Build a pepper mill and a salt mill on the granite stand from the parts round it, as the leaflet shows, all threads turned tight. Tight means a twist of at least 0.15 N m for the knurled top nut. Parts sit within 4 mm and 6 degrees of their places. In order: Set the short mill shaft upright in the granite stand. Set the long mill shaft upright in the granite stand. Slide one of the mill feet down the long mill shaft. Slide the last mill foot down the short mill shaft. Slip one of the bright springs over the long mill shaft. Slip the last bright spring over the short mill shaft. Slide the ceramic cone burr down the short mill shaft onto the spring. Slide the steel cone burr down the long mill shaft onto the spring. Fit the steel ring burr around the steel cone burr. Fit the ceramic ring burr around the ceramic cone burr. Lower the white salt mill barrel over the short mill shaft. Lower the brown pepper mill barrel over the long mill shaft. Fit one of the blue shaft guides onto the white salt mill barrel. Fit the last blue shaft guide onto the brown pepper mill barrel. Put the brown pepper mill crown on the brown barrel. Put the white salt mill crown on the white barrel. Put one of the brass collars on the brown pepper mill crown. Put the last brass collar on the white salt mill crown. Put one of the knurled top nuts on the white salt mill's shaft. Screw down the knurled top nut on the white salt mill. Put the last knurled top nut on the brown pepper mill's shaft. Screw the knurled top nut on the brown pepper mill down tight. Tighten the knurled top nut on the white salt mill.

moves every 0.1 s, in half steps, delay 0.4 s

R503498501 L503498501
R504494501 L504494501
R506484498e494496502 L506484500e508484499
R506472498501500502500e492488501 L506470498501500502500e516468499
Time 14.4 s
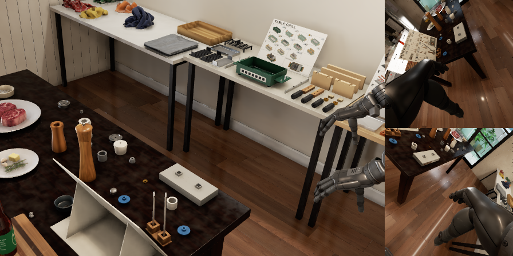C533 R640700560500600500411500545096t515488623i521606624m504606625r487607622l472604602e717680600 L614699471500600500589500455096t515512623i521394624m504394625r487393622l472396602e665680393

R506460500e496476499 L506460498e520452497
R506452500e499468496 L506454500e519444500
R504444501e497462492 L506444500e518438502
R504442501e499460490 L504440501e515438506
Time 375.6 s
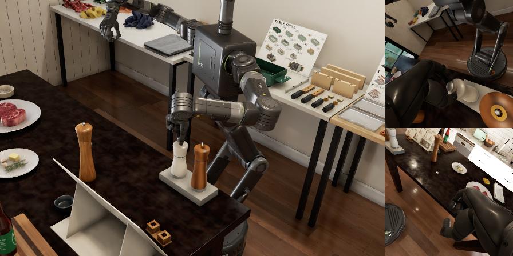C533 R414694747523597489458500409015t517526607i518568607m506544574r490540566l479539560e471676814 L501719573500600500525500403031t515477624i524431625m506430626r490460566l479461559e579681564

L498498501500398500500
L499498503498404501500
L498498501499406503500
L498498501501408502500e510502503
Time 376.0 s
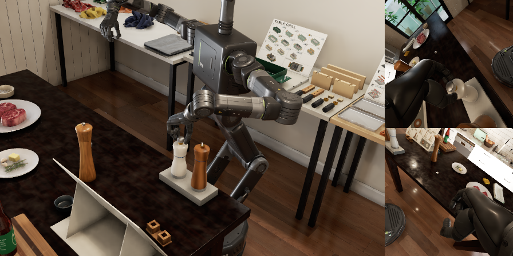C533 R415693747523597489458500409015t517526607i518568607m506544574r490540566l479539560e471676814 L501719573501600500579499439031t515477624i524430625m506430626r490460566l478461559e593677568

L498498501501406502500
L497498499500404500500
L497500499500414500500
L497498497500446500500
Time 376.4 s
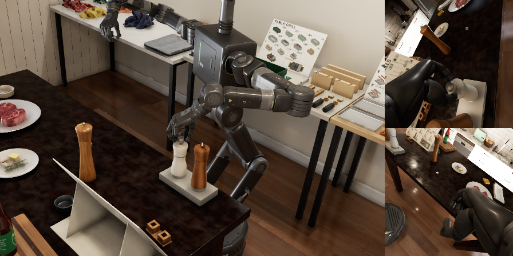C533 R415693747523597489458500409015t517526607i518568607m506544574r490540566l479539560e471676814 L501719573501600499600499503031t515477624i524430625m506430626r490460566l478461559e603673573

hold
hold
Lt500496500i500504500m500505500
L500500500500500500500t500495500i500505500m500506500
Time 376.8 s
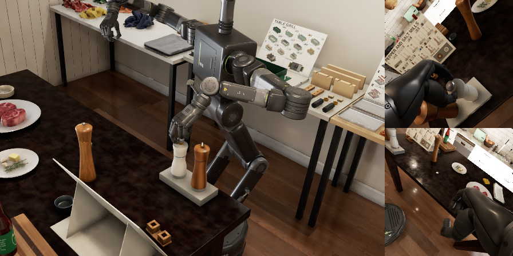C533 R415693747523597489458500409015t517526607i518568607m506544574r490540566l479539560e471676814 L501718573500600500579500561031t515477624i524430625m506430626r490460566l478461559e598675570

Lt500495500i500505500m500506500
Lt500495500i500505500m500506500
Lt500498500i500505500m500506500
Li500501499m500502499
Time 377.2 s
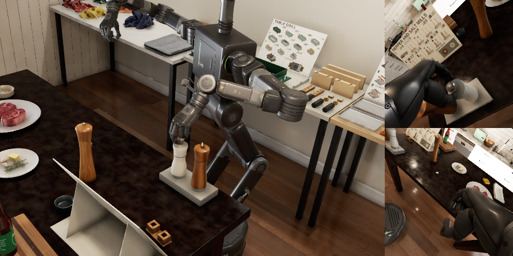C533 R415693747523597489458500409015t517526607i518568607m506544574r490540566l479539560e471676814 L501718573500600500573500568027t515475624i524433625m506433626r490460566l478461559e596676569

Lt500492498i499503499m500503498r500500499
Lt501484495i499505498m500506497r500500497l501500497
Lt501481494i498508498m499508496
Lm499509496r500500497
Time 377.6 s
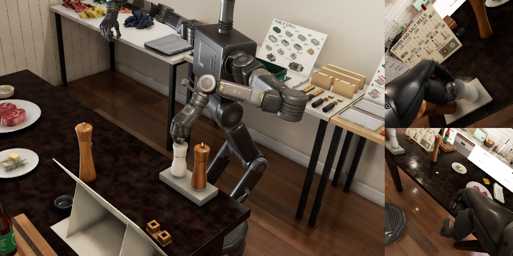C533 R415693747523597489458500409015t517526607i518568607m506544574r490540566l479539560e471676814 L501718573500600500573500568020t515473625i524438626m506438626r490460566l478461559e596676569

L500500500500510500500i498509497r500500497l501499498
L500500500500546500500r500500497l501499498
L502500499499578498500r500500497l500500498
L504500499500592500500t501485496i499508498m500508497r500500497l500500498
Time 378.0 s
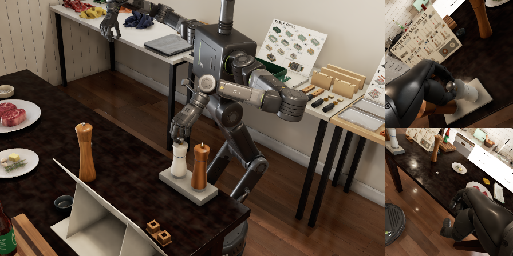C533 R415693747523597489458500409015t517526607i518568607m506544574r490540566l479539560e471676814 L501718573500600500573500568017t515470624i524437625m506438625r490460563l479461557e596676569

L501500497501592502500t501483495i499509498l500500498
L499500498501592502500r500499498l500499498
L499500498500594500500i499509497
L497500499502596499500r499499498l500499499
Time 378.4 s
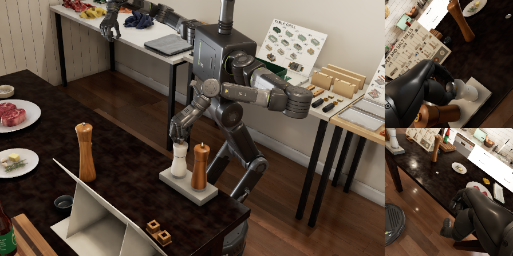C533 R415693747523597489458500409015t517526607i518568607m506544574r490540566l479539560e471676814 L501718573501600500595499531017t515470624i523437625m506438625r490460560l479460554e602673573

L497500499500602500500
L497500499501606502500
L499500498500610500500r500498499l500499499
L499500498500608500500
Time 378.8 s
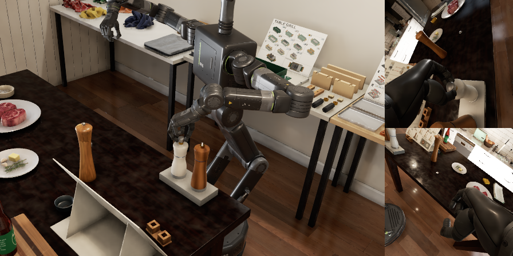C533 R415693747523597489458500409015t517526607i518568607m506544574r490540566l479539560e471676814 L501718573501600500594499467017t516470624i524438625m506438625r490459557l479459552e599675571

L500500500500608500500e401522477
L500500500499594498500
L500498500499554498500
L500500500499520498500
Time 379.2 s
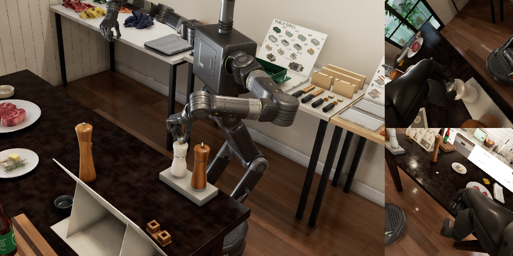C533 R415693747523597489458500409015t517526607i518568607m506544574r490540566l479539560e471676814 L501719573500600500547500412017t516470624i524438625m506438625r490458556l478458551e583681565

Lt500485496i498508498
Lt499489497i499506498m500506498
hold
hold
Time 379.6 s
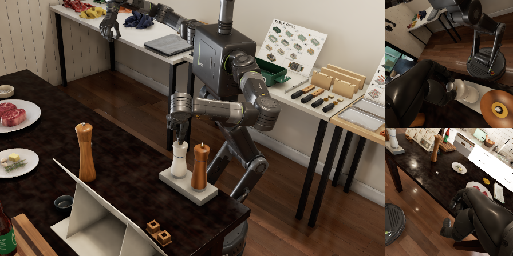C533 R414694747523597489458500409015t517526607i518568607m506544574r490540566l479539560e471676814 L501719573500600501506501400017t516470624i524438625m506438625r490457556l478458551e572683563

hold
hold
hold
Lt500493498i499504499m500504499
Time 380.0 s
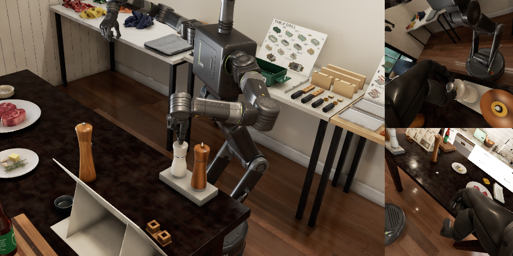C533 R415693747523597489458500409015t517526607i518568607m506544574r490540566l479539560e471676814 L501719573500600501505501400017t515470624i524438625m506438626r490457556l478458551e571683563

Lt500499500i500501500m500501500
Lt500501500i500499500m500499500
Lt500501500i500498500m500498500
Lt500501500i500498500m500497500
Lt500502500i500497500m500497500
Lt500505500i500495500m500494500r500501502l500501502
Lt500504500r500501504l500501503
Lt500502500i499497500r500503505l501502506
Lr500501506l500501504
Ll500500503
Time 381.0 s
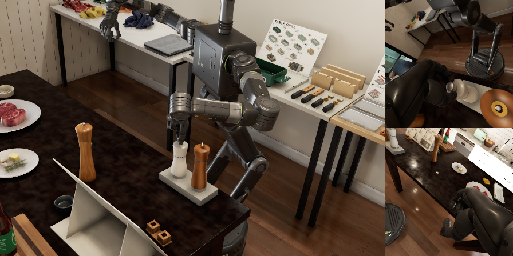C533 R415693747523597489458500409015t517526607i518568607m506544574r490540566l479539560e471676814 L501719573500600500505500400026t515475625i525433625m506433626r490458556l478458551e571683563

L500500500r500499503l500500502
L500500500498484501500m501500500r500500502
L500500500498446501500r500500502
L502498499500410500500l501500501
